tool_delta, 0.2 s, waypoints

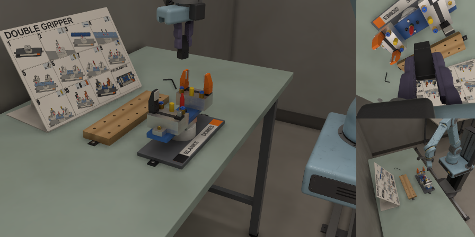R 25 265 930, 0 100 0, -74 0 -67, 21. Base. Camera 549, 1 45 89, 100 -2 0

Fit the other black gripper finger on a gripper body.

R521527502500500472479 B500500500
